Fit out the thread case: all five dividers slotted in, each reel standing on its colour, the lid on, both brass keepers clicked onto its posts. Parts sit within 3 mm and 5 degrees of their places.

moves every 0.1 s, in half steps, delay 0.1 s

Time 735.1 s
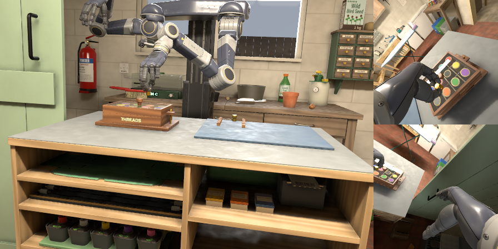C511 R400458604500600500463500407096t515488623i521606624m504606625r487607622l472604602e380449687 L460519535501600499543501590011t515467624i524442625m506442625r490457556l478458551e534505582

L400500488
L400504488499502501500e429446484
L407512489
L438530492499502501500
L472544497
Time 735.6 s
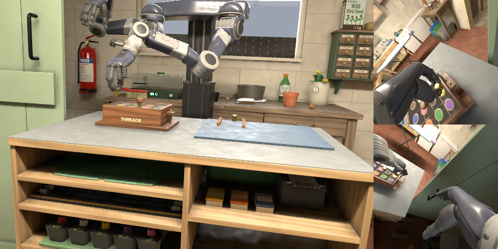C511 R400458604500600500463500407096t515488623i521606624m504606625r487607622l472604602e380449687 L432521532500600498544501590011t515467624i524442625m506442625r490457556l478458551e516493580

L496532499
Lt502487496i499506498m500506498
Lt501489497i499505498m500505498
hold
L503500500
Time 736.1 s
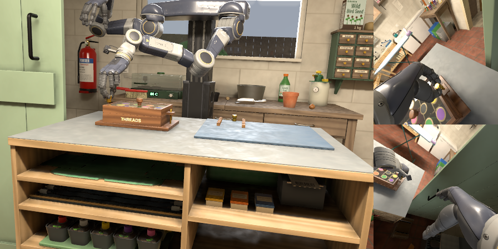C511 R401458604500600500463500407096t515488623i521606624m504606625r487607622l472604602e380449687 L430527532500600498545502589011t515467624i524442625m507441625r490457556l478458551e516494581

L503504500
L506508500
L506510500
L503508500
L501508501
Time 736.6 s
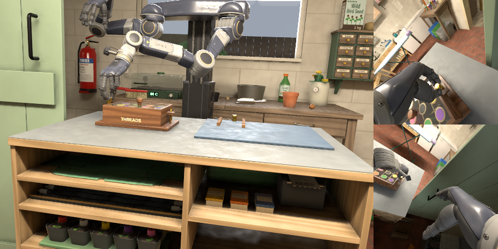C511 R400458604500600500463500407096t515488623i521606624m504606625r487607622l472604602e380449687 L430529532499600498545502589011t515468624i524442625m507441625r490457556l478458551e516495581

L503508503
L504506501t502488496i499506498
Lt502489497
L503498500
Lt501489497
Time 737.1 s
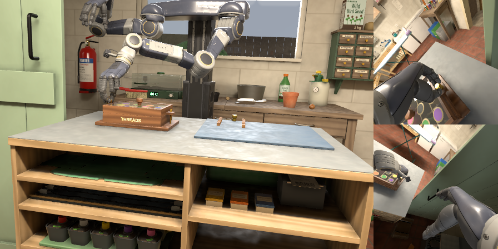C511 R400458604500600500463500407096t515488623i521606624m504606625r487607622l472604602e380449687 L430531532500600498545502589011t516468624i524442625m507441625r490457556l478458551e517495582

hold
L503500500
L503502500501500499500
L503508500
L501512501
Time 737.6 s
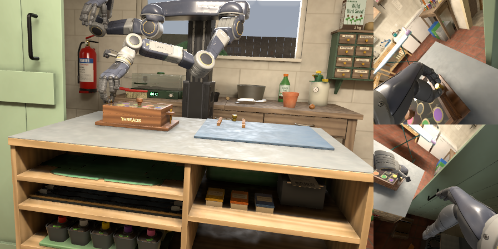C511 R400458604500600500463500407096t515488623i521606624m504606625r487607622l472604602e380449687 L430531532500600499545501589011t515468624i524442625m507442625r490457556l478458551e516495582

L504516501t501488496
L504520501t502486496i498506498m499506498
L506524500t502484495i498507497m499507497
L506526500
L506526500t503483495
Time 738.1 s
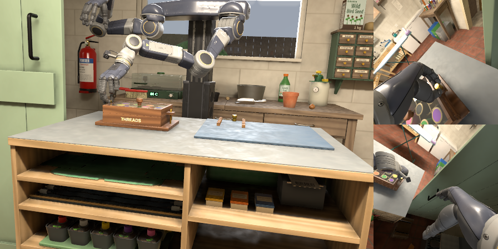C511 R401457604500600500463500407096t515488623i521606624m504606625r487607622l472604602e380449687 L430532532499600498545502589010t515468624i523443624m506443624r490457556l478458551e516495582

L506524500t502483495i499506499
L506516500
L506508500
L506502500
L506496500
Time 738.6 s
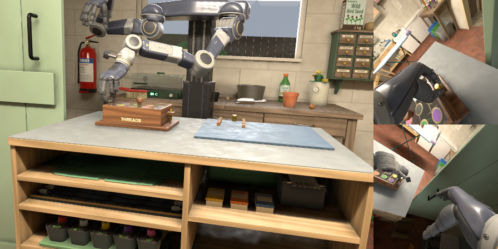C511 R400458604500600500463500407096t515488623i521606624m504606625r487607622l472604602e380449687 L430532532500600498545501589011t515468624i523443625m506443624r490457556l478458551e516495582

L506494500
L504492501
hold
L503492500
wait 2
Lt501487496i499505498m500505498
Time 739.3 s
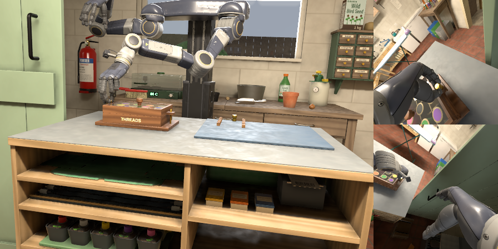C511 R400458604500600500463500407096t515488623i521606624m504606625r487607622l472604602e380449687 L430531532500600499545501589011t515468624i524442625m506442625r490457556l478458551e516495582

Lt500496499i500502499m500502499
Lt500501500i500499500m500499500
L504494501t500502500i500498500m500498500
Lt500503500i500496500m500496500
Lt500504500i500495500m500495500
Lt500505500i500492500m500492500r500502503l500502504
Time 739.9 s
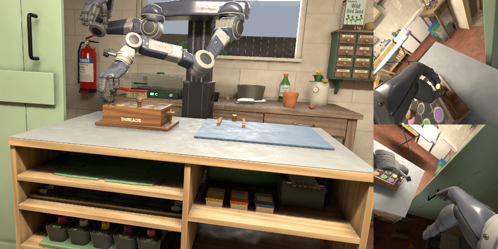C511 R400458604500600500463500407096t515488623i521606624m504606625r487607622l472604602e380449687 L430530532500600498545501589019t515472625i524438625m506438625r490457556l478458551e516495582

Ll500501503
Lr500502507l501502505
Lr500500504l501500503
L504494501r500500503l500500503
L506468503r500500502l500500502
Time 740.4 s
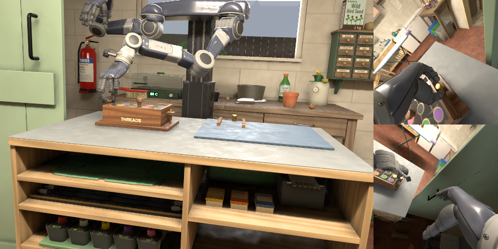C511 R400458604500600500463500407096t515488623i521606624m504606625r487607622l472604602e380449687 L430530532500600499545501589028t515475625i524432625m506432625r490459562l478460557e516495582

L514440503i500499500m500499500r500500502
L544440510500502500500r500500502l500500501
L578456518r500500502l501500501
L601478523500502500500e572542498
L609494523r500501501
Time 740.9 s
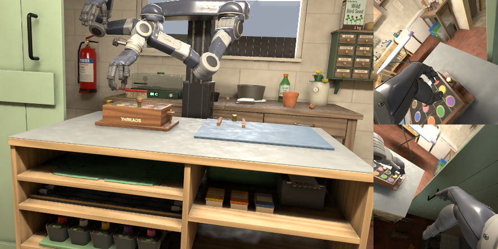C511 R400458604500600500463500407096t515488623i521606624m504606625r487607622l472604602e380449687 L445518535500600498546502589029t515475625i524431625m506431625r490459565l479460559e526500580

L610504525501502499500l500501501
L608504525501504499500
L608504525
L608504525501502499500
L609506526501502499500
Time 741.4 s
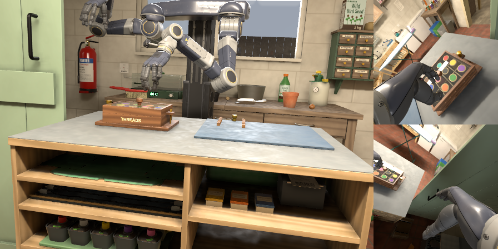C511 R400458604500600500463500407096t515488623i521606624m504606625r487607622l472604602e380449687 L474519541500600498548502588029t515475625i524431625m506431625r490460566l479461560e546513590

L609506526501504499500
L610508525
L609510523503502500500
L608510525503502500500
L608512525501502499500
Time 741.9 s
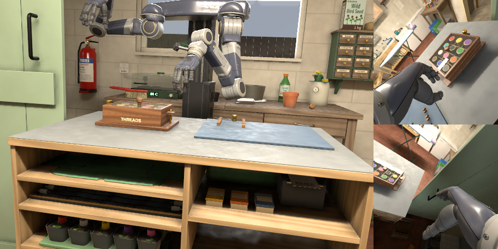C511 R400458604500600500463500407096t515488623i521606624m504606625r487607622l472604602e380449687 L503521547499600499550501587029t515475625i524431625m506431625r490460566l479461560e557523610

L606514523
L606514523501502499500
L606514523500504500500
L606514523500504500500
L606514523
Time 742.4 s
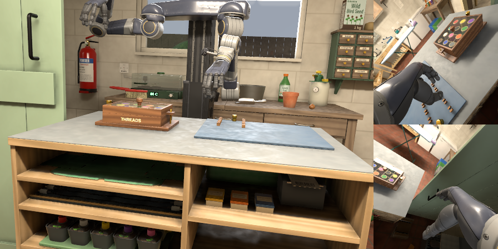C511 R400458604500600500463500407096t515488623i521606624m504606625r487607622l472604602e380449687 L531525554499600499552501586029t515475625i524431625m506431625r490460566l479461560e554526631

L603514523501502499500
L589510521
L568508517501502499500
L537506508
hold
